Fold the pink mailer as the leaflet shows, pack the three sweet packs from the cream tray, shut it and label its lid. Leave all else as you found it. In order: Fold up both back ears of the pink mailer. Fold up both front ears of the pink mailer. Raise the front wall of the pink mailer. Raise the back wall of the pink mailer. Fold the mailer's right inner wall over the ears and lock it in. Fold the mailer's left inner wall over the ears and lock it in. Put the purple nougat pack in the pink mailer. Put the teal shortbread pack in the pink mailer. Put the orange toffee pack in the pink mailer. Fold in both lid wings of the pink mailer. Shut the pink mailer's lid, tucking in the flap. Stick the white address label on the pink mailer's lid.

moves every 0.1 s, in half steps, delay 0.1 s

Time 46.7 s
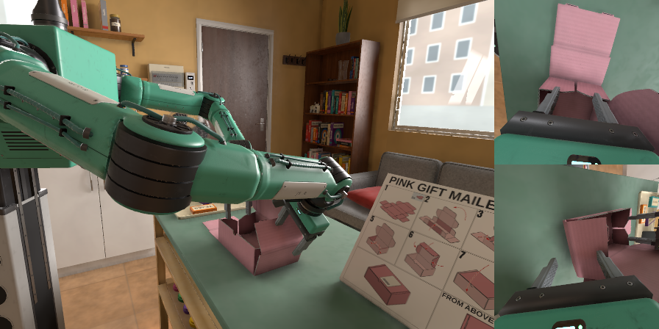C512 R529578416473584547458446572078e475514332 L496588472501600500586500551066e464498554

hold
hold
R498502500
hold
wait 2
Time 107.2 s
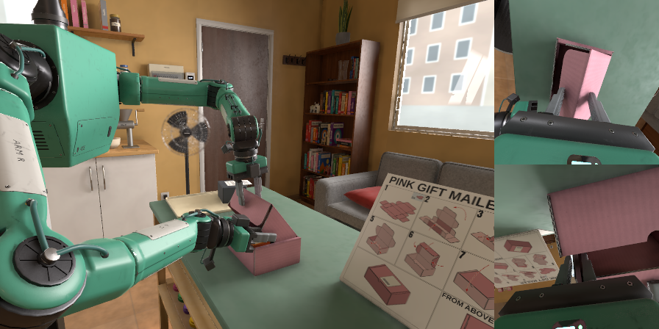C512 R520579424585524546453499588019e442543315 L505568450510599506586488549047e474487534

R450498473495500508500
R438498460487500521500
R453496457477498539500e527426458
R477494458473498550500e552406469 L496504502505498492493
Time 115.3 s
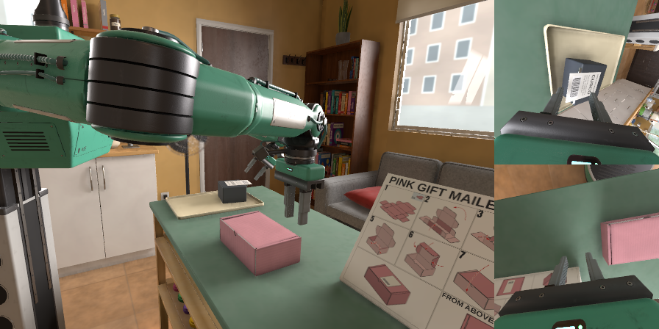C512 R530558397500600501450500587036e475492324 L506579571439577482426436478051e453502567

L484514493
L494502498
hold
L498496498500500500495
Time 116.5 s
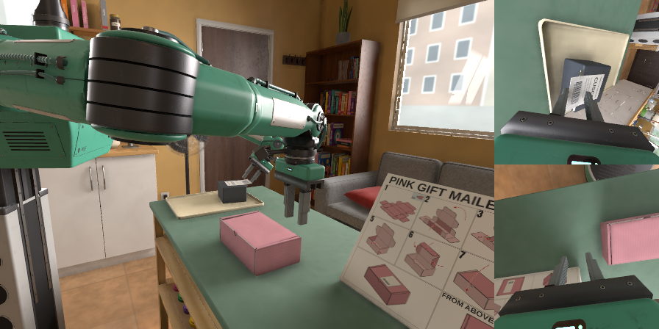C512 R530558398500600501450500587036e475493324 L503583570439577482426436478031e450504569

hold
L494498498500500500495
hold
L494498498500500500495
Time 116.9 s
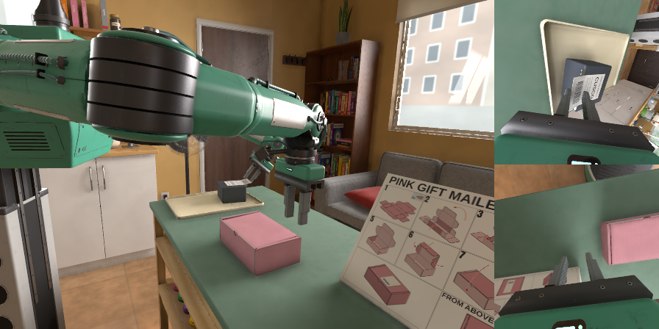C512 R530558398500600501450500587036e475493324 L503583570439577482426436478022e451504569

hold
L492500495500500500495
hold
L492498497500500502496
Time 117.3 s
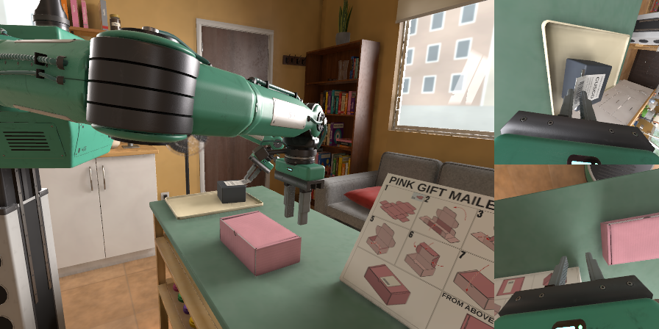C512 R530558398500600501450500587036e475492324 L503583570439577482426437478014e450503569

hold
L492500497500500500497
hold
L492502497500500500497
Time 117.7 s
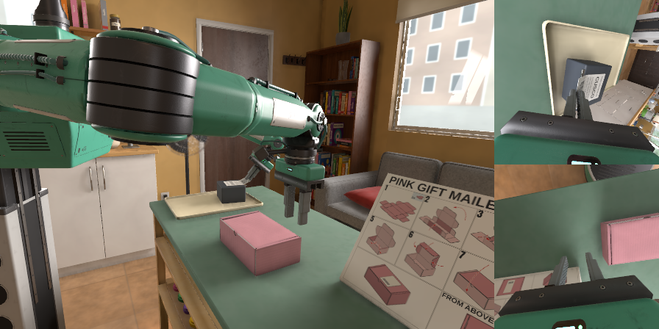C512 R530558397500600501450500587036e475492324 L503583570439577482426436478005e450503569

hold
hold
L494506498500500500505
hold
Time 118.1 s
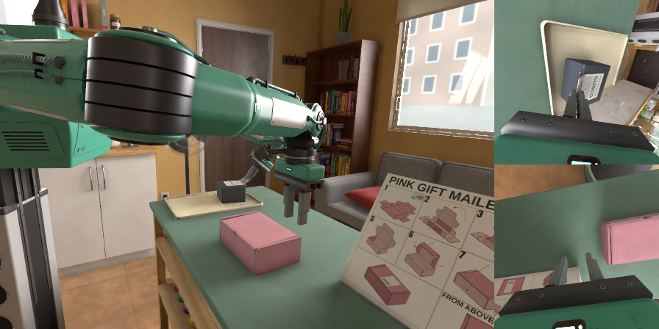C512 R530558397500600501450500587036e475493324 L503582570439577481426436479004e451503569

hold
hold
hold
L494504498
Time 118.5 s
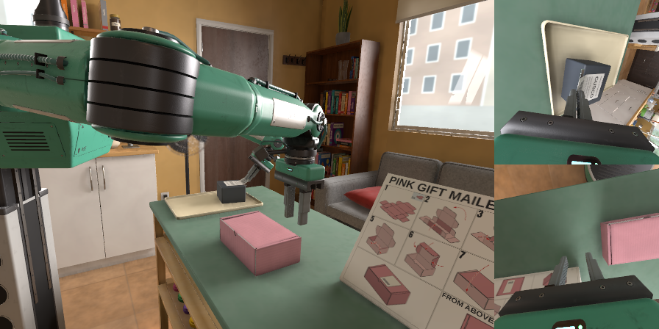C512 R530558398500600501450500587036e475493324 L503583570439577481426436479004e451503569

hold
hold
L488486495
L484464495
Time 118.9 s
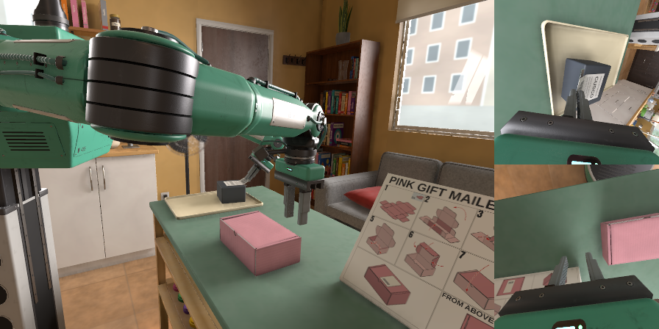C512 R530558397500600501450500587036e475493324 L503583570438577481426436479004e451504569

L484448495500500498505
L488440495500500500490
L490438495
L492436493500504500500e491468511
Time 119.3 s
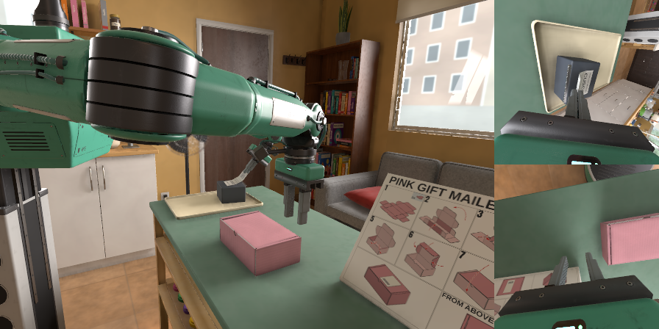C512 R530558398500600501450500587036e475493324 L500573570439577482426436479000e446498575

L495424478500524496500e499454508
L501416454501548492500e504438500
L505440422501566480500e506440498
L507476396498576466500e500456500
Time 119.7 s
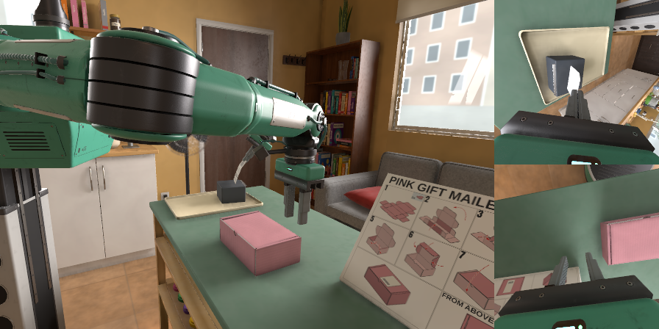C512 R530558398500600501450500587036e475492324 L500557565439579494421439493000e443487578

L507494386489580453500e485472511
L510498384477580446500e477494519
L510500384469580450500e475514520
L507502386467580458500e483520513
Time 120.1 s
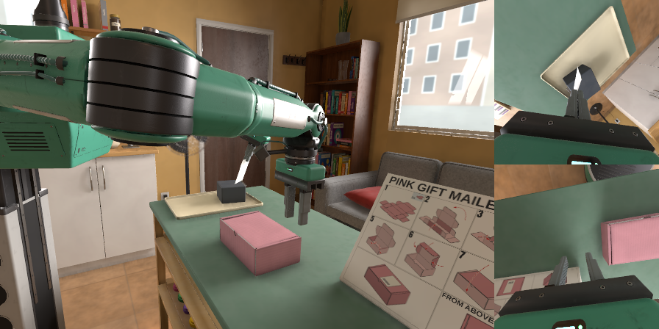C512 R530558397500600501450499587036e475492324 L502554541472595515417468546000e440480581

L510500384470582472500e506516496
L512500385479582487500e534512474
L512502383498580498500e570502444
L510502382518580505500e598492412
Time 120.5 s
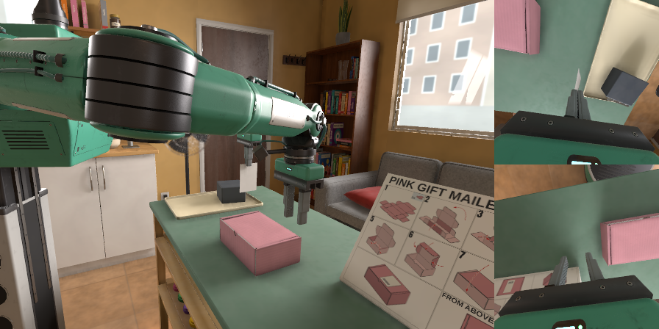C512 R530558398500600501450500587036e475492324 L504555516499600502458498591000e440483581

L510500382538582502500e614480379
L508500384554580496500e614474355
L508498384565580484500e605470332
L508498384566580474500e586468325
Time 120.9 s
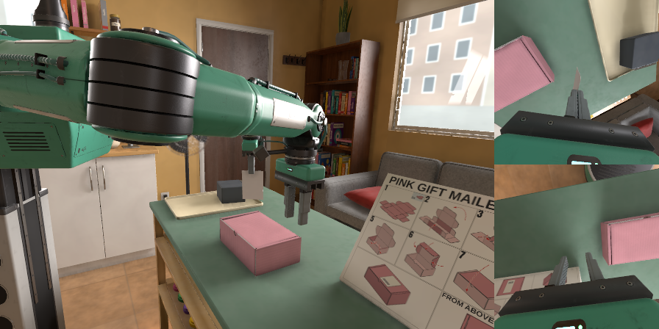C512 R530558397500600501450500587036e475493324 L507555491506596528518472594000e463479557

L507498386556580468500
L507500386544578465500
L510500384526568474500e524490381
L509504388511552485500e514498407
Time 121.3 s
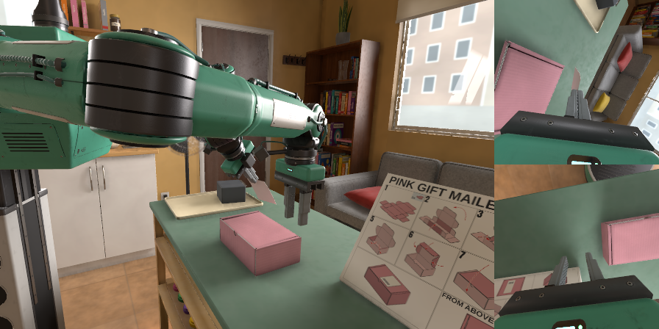C512 R530558397500600501450499587036e475493324 L509556465551571548552430549000e477473521

L506522406503530492500e509516420
L505538428500510498500e506534432
L502528462e504534466
L499506490e501512490
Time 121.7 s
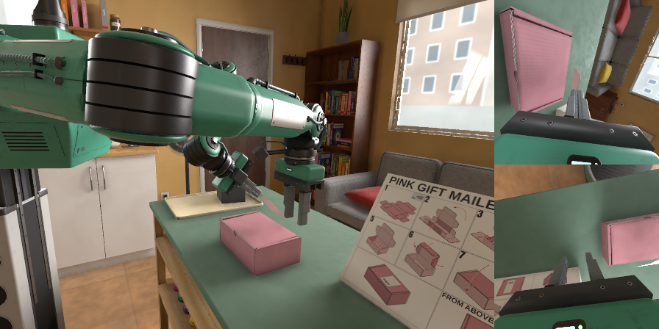C512 R530558397500600501450500587036e475493324 L511561444567564537557423531000e480476502

Re504500506 Le500502502
hold
hold
hold
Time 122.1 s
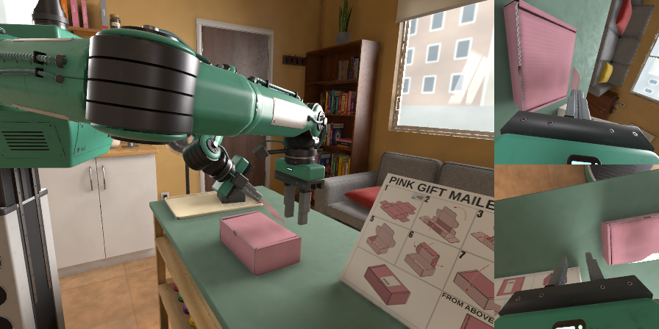C512 R530558397500600501450500587036e475492324 L511561442567565537557424531000e480477501

hold
L498498504
L498498506
hold
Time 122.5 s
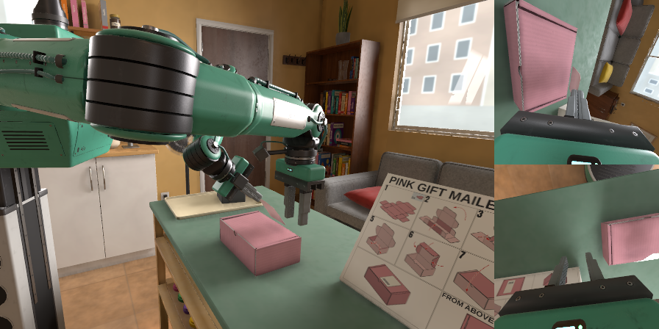C512 R530558397500600501450499587036e475492324 L511562442567565537557424531000e480477502

hold
hold
L494514502500502500500
L490530501
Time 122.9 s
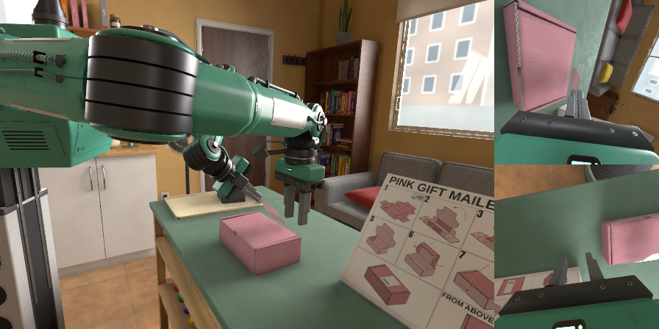C512 R530558397500600501450499587036e475492324 L511562443567565537557424531000e480477502

L484534497500502500500
L482530493
L480526493
L478526493e499520480
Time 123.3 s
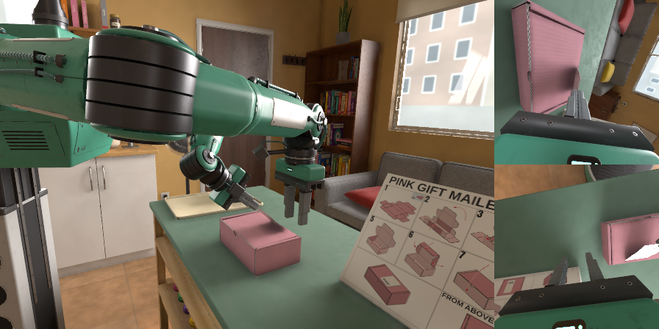C512 R530558397500600501450499587036e475492324 L508568442567565536557424530000e480482500

L480526493
L482526493
L484528495
L486530497
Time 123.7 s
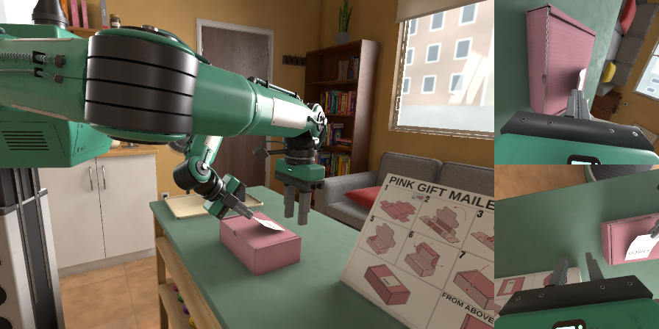C512 R530558397500600501450499587036e475492324 L505575440567565536557424530000e480487496

L490530497
L492526497500500500515
L498510500
L502494504
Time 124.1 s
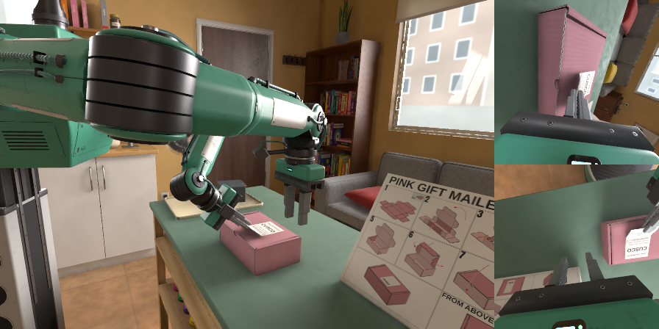C512 R530558397500600501450500587036e475492324 L503581439567565536557424530013e479492494

L492482499
L480478493e501488492
L475474488e501486490
L475474488e501486492
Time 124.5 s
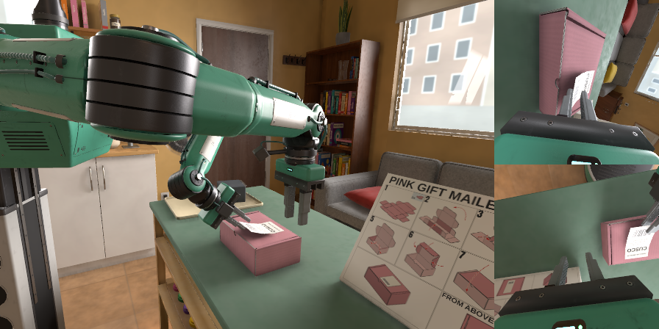C512 R530558397500600501450500587036e475492324 L501579438567565536557424530015e480491494

L482484495
hold
L498500502
hold
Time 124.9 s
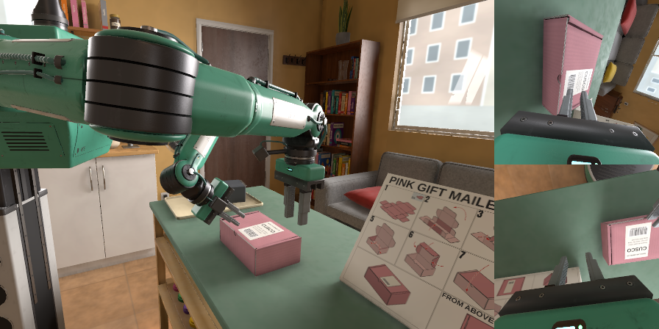C512 R530558397500600501450499587036e475492324 L498576436567565536557424530015e480489492

L504498504496500506500
L527498518480498537500
L550498529463498570497
L562512536452498585500
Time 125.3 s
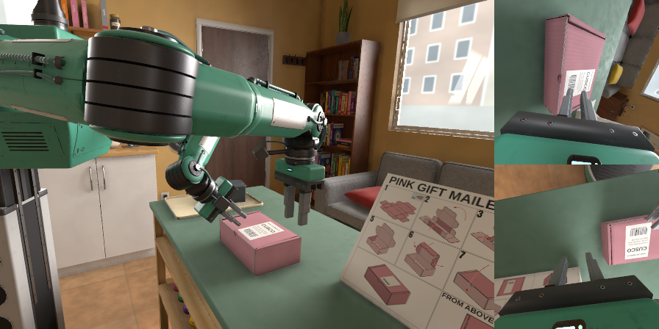C512 R530558397500600501450499587036e475492324 L500576437559574533566433535015e480488500

L556530530450498583500
L535550518464500558500e484558555
L516558507480500531500
L502540500491500511500
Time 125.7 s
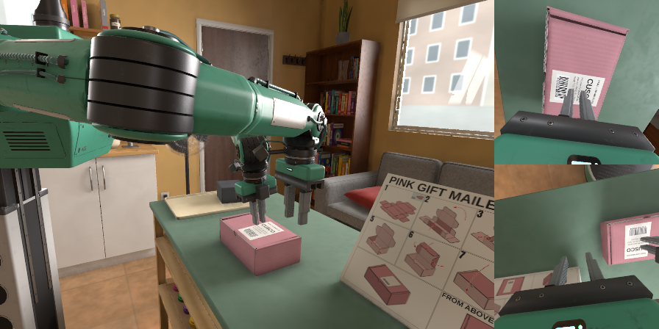C512 R530558398500600501450500587036e475492324 L512582443507600505587491548012e477495523

L498510502498500502500
L498496502
L498486502
L498482502
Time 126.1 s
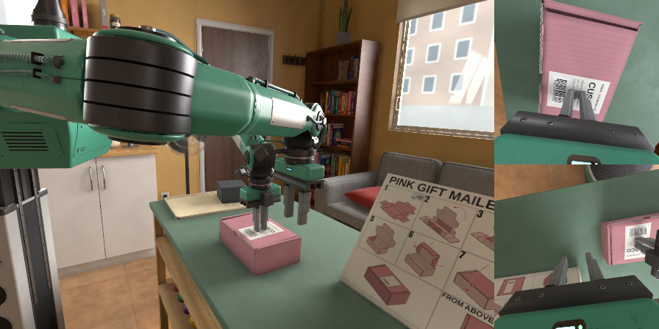C512 R530558397500600501450500587036e475492324 L512586443502600501588498548012e476499523

L496490502500500500534
L496508502
L498522502
L498516502
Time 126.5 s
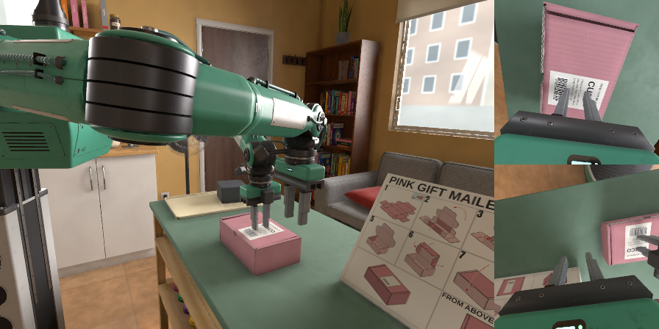C512 R530558397500600501450500587036e475492324 L512585443502600501588498548038e476499524

hold
L498496502
L498486502
L498484500
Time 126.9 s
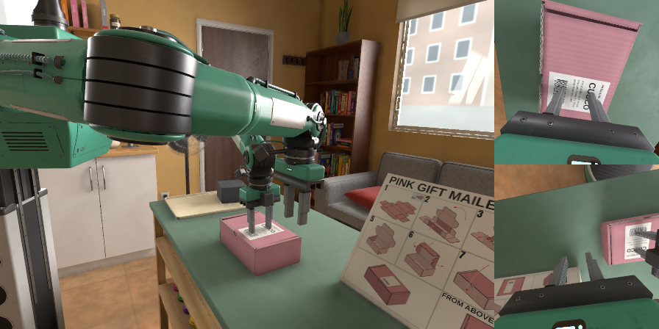C512 R530558397500600501450500587036e475492324 L512586443502600502588497548046e476499523

L498490500500500500534
L498506502
L498520502
L498518502
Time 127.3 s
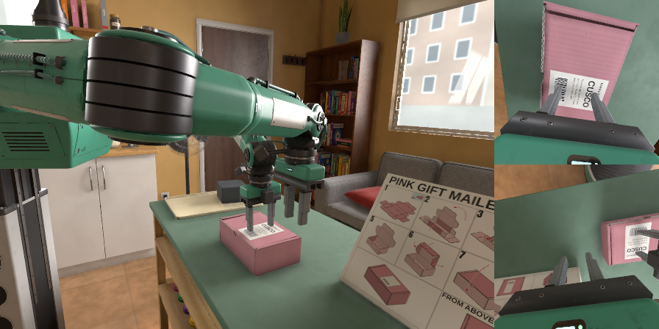C512 R530558397500600501450500587036e475492324 L512585443502600502588498548070e476499524

L498506502
L498496502e502492496
L498476502e502484502
L496436504e501468512
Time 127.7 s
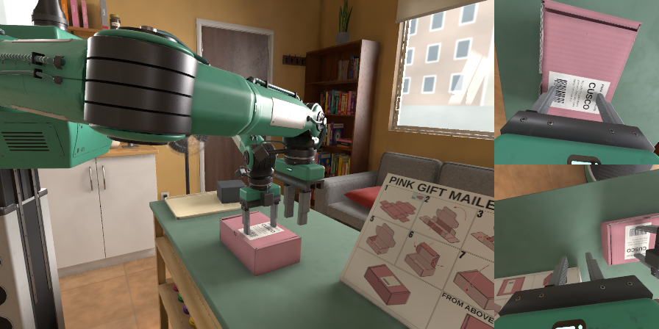C512 R530558397500600501450500587036e475492324 L512586443502600502588497548080e476499523

L485406509e498452526
L464410528e491450548
L443432548e482460567
L430450564e475466575
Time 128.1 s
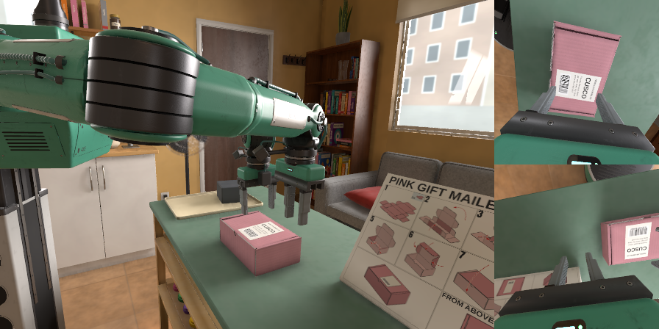C512 R530558397500600501450499587036e475492324 L509570446502600502588497548080e476489530

L423462569e469474580
Re504504506 L419466569e463478580
L419468569e459478579
L424470565e457482573
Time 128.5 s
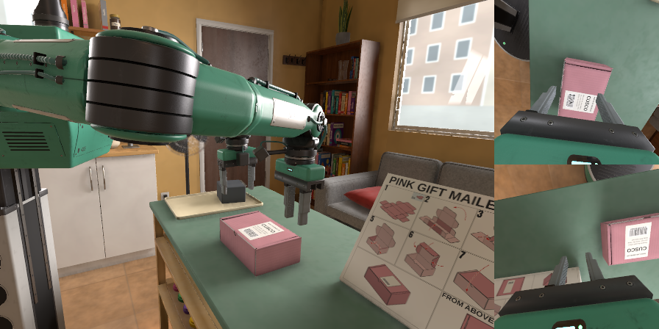C512 R530558397500600501450500587036e475492324 L493561460502600501588497548080e469482547

Re504498506 L432474556e460484562
L460484533
L485494511
hold
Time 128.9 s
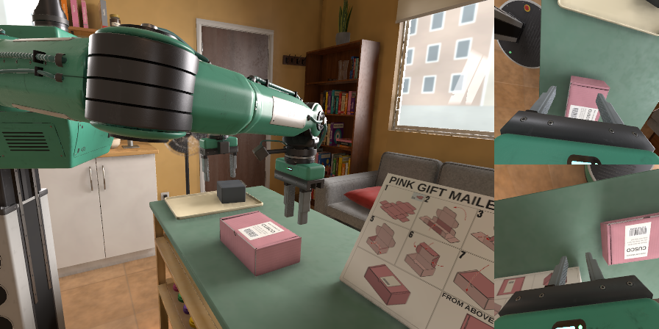C512 R530557397501600501450500587036e475492324 L480555472502600501588497548080e461478560

hold
hold
hold
hold
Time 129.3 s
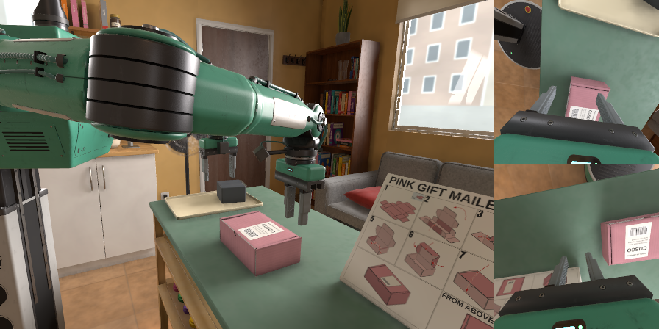C512 R530558397500600501450499587036e475492324 L480555472502600502588498548080e461479560

hold
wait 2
L496498502
hold
hold
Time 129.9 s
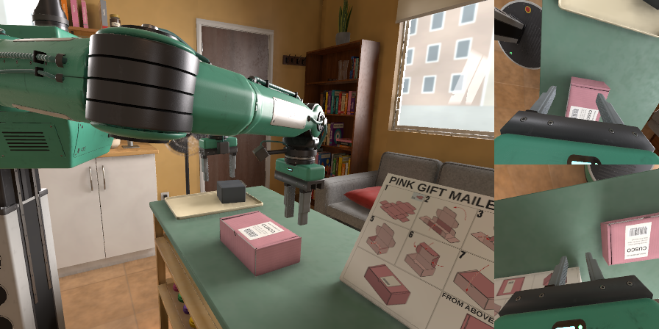C512 R530558397500600501450500587036e475492324 L480555472502600502588498548080e461479560

L498500500
hold
hold
hold
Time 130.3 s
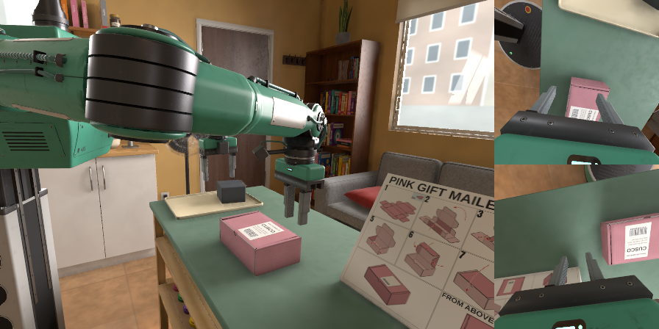C512 R530558397500600501450500587036e475492324 L480555472502600502588498548080e461479560

hold
hold
hold
hold
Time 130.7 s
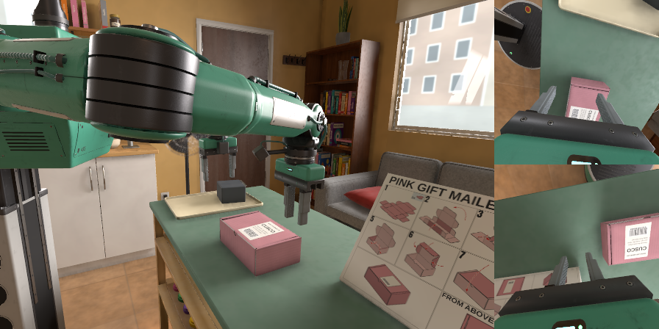C512 R530558397500600501450500587036e475492324 L480555472502600502588498548080e461479560

done
